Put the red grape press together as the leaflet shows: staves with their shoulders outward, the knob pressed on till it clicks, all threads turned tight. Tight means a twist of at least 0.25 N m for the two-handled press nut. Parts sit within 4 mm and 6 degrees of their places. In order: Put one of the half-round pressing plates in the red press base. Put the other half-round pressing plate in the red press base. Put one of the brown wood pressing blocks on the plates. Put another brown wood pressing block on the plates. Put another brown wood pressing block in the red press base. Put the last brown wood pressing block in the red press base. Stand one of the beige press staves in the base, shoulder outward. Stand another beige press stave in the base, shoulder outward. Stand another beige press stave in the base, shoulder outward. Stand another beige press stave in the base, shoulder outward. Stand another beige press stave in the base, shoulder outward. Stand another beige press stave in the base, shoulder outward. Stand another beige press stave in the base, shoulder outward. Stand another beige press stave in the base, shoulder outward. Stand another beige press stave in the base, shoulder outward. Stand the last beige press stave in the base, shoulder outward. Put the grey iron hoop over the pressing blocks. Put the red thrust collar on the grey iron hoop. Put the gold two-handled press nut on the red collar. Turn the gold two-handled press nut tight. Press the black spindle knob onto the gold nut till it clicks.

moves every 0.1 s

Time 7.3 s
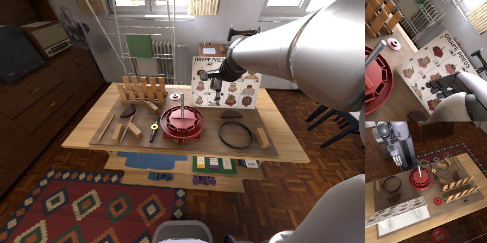C548 R533576354500600500499500600081t513490603i518589604m503590605r489590602e536511259 E499548

R499499500
hold
Ri501500500r500491501
Rm501500500r500464495
Ri502500500m502500500r502446473
Rr502456456
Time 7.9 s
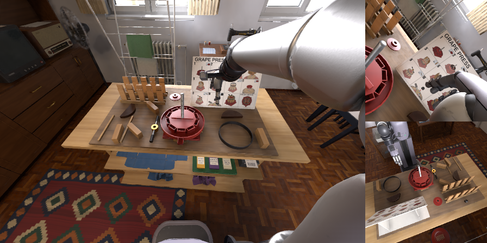C548 R533575354500600500499500600081t513490603i519589604m504590605r489554596e536511259 E499548

Rr502480460
R499500499r501497478
hold
Rr500500497
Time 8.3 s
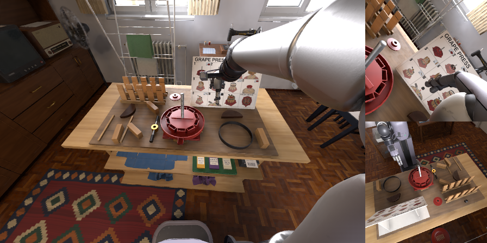C548 R533576354500600500499500600081t513489603i520589604m505590605r492534557e536511259 E499548

Rr500500499 B501502500
B503507500
B505515500
B508523500
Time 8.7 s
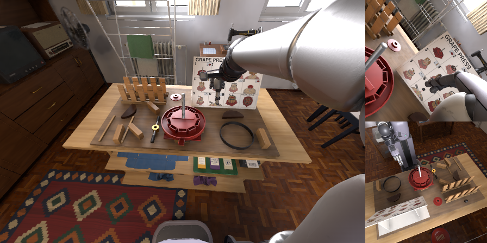C548 R533576354499600500499500600081t513489603i520589604m505590605r492534556e535511259 E499548

B511530500
B514536500
B516543500
B518549499
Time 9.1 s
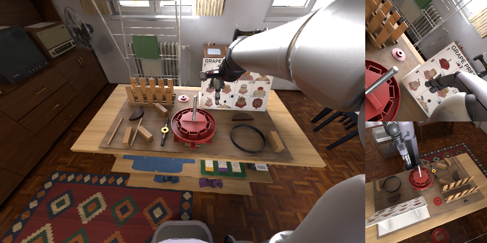C548 R533576354500600500499500600081t513489603i520589604m505590605r492534556e535511259 E499548

B520554499
R498499500 B521558500
B522562500
B524565500
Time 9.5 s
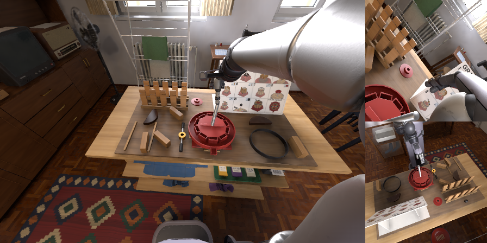C548 R533576354500600500499500600081t513489603i520589604m505590605r492534556e532511260 E499548

B525567500
B525569500
B525570499
B526569499
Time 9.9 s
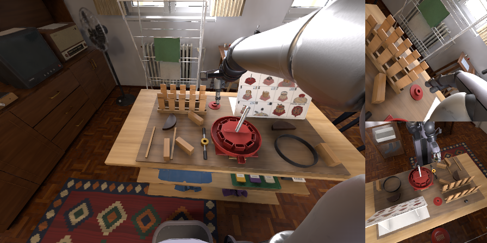C548 R533576354500600500499500600081t513489603i520589604m505590605r492534556e536511259 E499548

B525568500
B524566500
B523563500
B522559500
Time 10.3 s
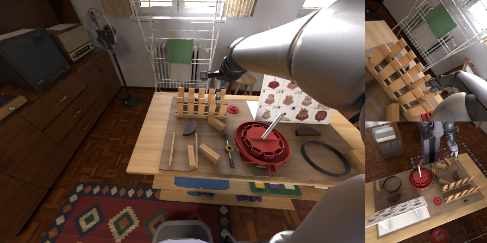C548 R533575354500600500499500600081t513489603i520589604m505590605r492534556e536511259 E499548

B521555500
B519550499
B516544499
B514538500
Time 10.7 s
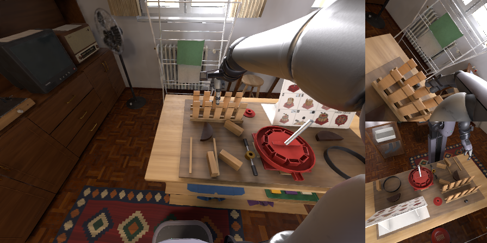C548 R533576354500600500499500600081t513489603i520589604m505590605r492534556e537511259 E499548

B512532500
B509525500
B506517500
B503509500
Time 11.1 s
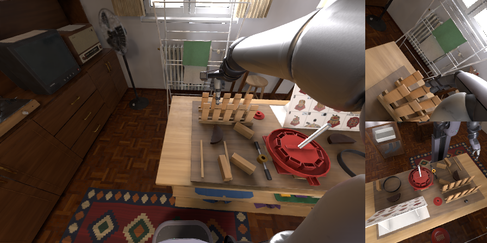C548 R533576354500600500499500600081t513489603i520589604m505590605r492534556e537511259 E499548

hold
hold
hold
hold
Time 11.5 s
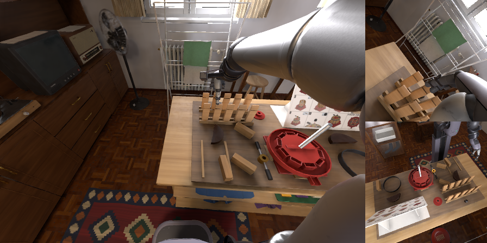C548 R533575354500600500499500600081t513489603i520589604m505590605r492534556e536511259 E499548

hold
R501505500500494500500t500505501i500492501m500495500
R505512500500488500500
R509528501500477500500m500495500
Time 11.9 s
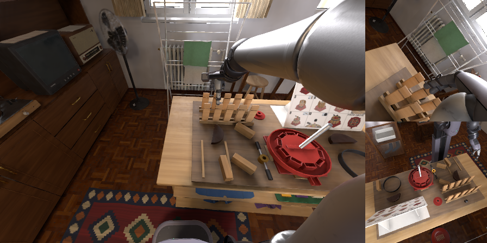C548 R534577354500600500494500600078t513493604i520582605m505586605r492534556e539511260 E499548

R513544502500468500500t500506500i500497500m500495500
R516558503500460500500m500495500
R517566503500457500500t500505501i500498500m500498500
R518570503500455500500t500511501i500495500m500495500r500500498
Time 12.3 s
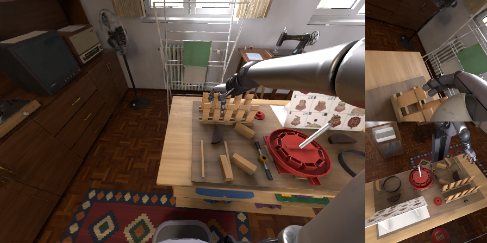C548 R538593354500600499456501590069t513499604i520579605m505581605r492534556e562518269 E499548

R518572503501455500500t499500500i500501500m500499500r500500499
R518572503501455500500t500498499i500502500r500500501
R518571503501456501500t500495499r500500501
R517565502501462501500
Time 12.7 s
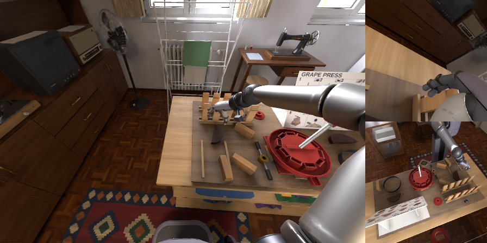C548 R543613356501600499422501562066t512501605i520579605m505579605r492534555e582539281 E499548

R514557501500468501500
R510542500501478500500
R505529500501485500500
R502516499
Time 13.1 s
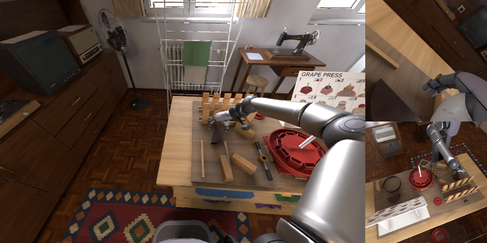C548 R547632356500600500405500531068t512499604i520580605m505580605r492534556e586554287 E499548

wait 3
R499499500
hold
hold
R502497498
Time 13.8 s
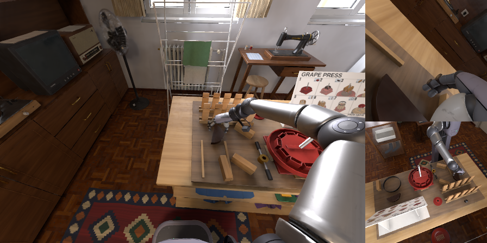C548 R548634356500600500404500528068t512499604i520580605m505580605r492534556e586556288 E499548

R505495496
R506497495499501500500
R505500496
R503502497
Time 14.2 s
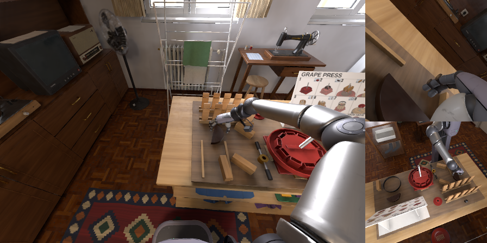C548 R549633355500600500404500529068t512499604i520580605m505580605r492534556e587556287 E499548

hold
hold
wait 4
R498498499
hold
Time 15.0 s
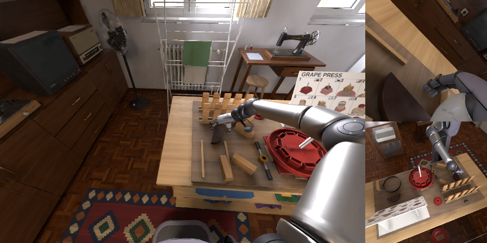C548 R550633355500600499404500529068t512499604i520580605m505580605r492534556e587556287 E499548

hold
R499499499
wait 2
R500508499501500499500
R501517499
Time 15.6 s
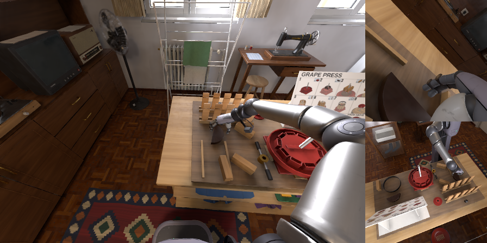C548 R550634355500600500404500529068t512499604i520580605m505580605r492534556e587556287 E499548

R501522499
R500520500
R499513499
R499507499
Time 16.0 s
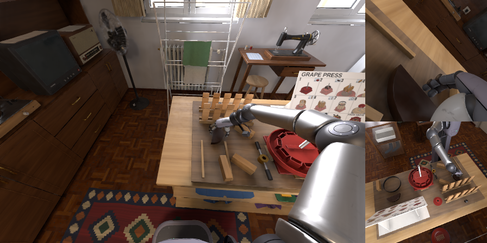C548 R550641355500600500404500529068t512499604i520580605m505580605r492534556e587559288 E499548

hold
hold
hold
Rt500505500i500496500m500496500
Rt500506500i500495500m500495500
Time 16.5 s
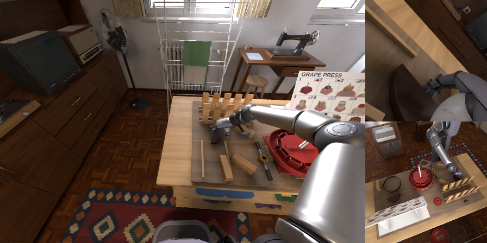C548 R550641355500600500404500529064t513501604i520578605m505578605r492534556e587560289 E499548

Rt500506500m500495500
Rt500506500i500495500m500495500
Rt500506500i500495500m500495500
Rt500505500i500495500m500495500
Ri500499500m500498500
Rt501513499i500495500m500495499r500500498
Rt501522498i499491500m500491499
Rt501523497i499490500m500490498r500500497
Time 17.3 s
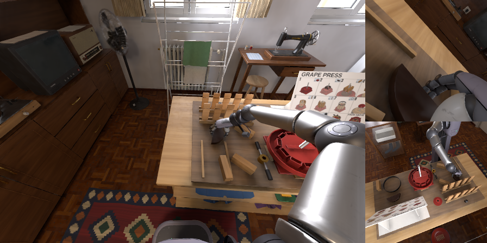C548 R550641355500600500404500529052t513508604i520573605m505573605r492534554e587560289 E499548

R499497499t501523496i499488499m500488498
R499491499r500500498
R500483498r500500498
R507475492500505500500r500500498
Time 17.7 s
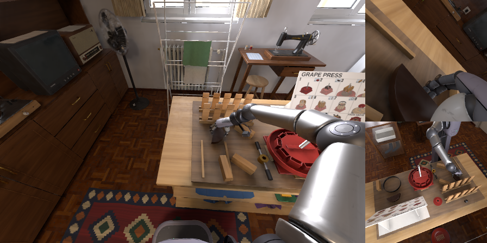C548 R550639355500600500404500529051t513509604i520572605m505573605r492534552e587558288 E499548

R517470485500511500500
R534468473500519499500r500500498
R548469464500525499500
R557472456500530500500
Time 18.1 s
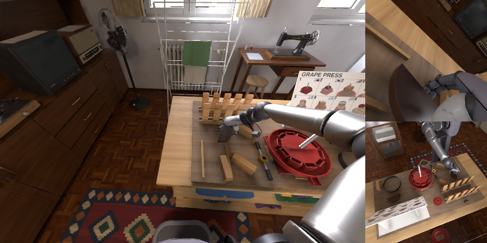C548 R557631350501600500409501541051t513509604i520572605m505573605r492534550e594550276 E499548

R558477454500531500500r500501498e524476431
R551482459500528500500e515479440
R541487466499523500500e504479455
R534490472499518500500e489469473
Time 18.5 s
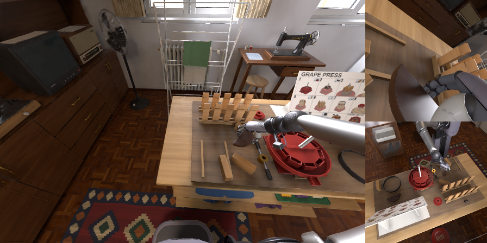C548 R576623336501600501429500570051t513509604i520572605m505573605r492535547e600543257 E499548

R533491475499517500500t502523497r500501499e472457489
R537490473499519499500e459449499
R543488470500522498500e455452503
R550487467501525498500e458460503
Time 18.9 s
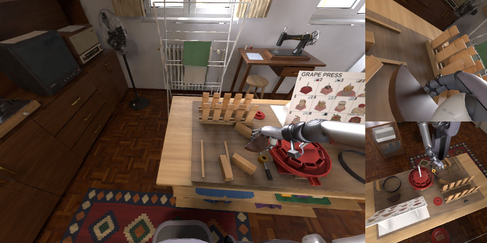C548 R588621326501600499444501583051t513508605i520572605m505572605r492536547e590529254 E499548

R558487463501529499500e465470501
R565488461501531499500e474480502
R569493463500533500500e482490510
R569497468500532500500e488499521
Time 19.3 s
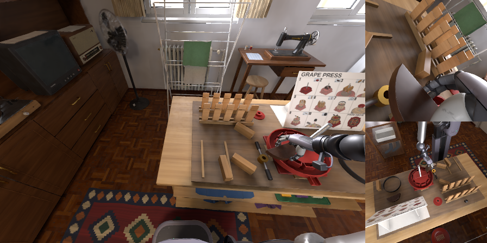C548 R608618315501600500474501597051t513508605i520572605m505572605r492536547e581522254 E499548

R564501477500528500500e495507528
R555503486500523500500e499512530
R540504494500516500500e503513525
R526504499500511500500e504511519
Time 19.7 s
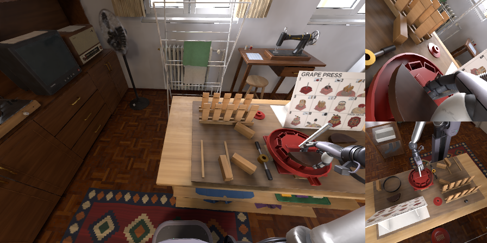C548 R626619309500600499502501600051t513508605i520572605m505572605r492536547e580524263 E499548

R513502501e503507511
hold
R501500500500501499500
R500499500
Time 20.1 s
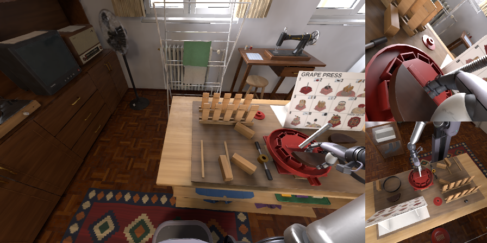C548 R630620309500600499507501600051t513508605i520572605m505572605r492536547e580526266 E499548

hold
hold
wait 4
R502504502499500499500
R505510504497501498500
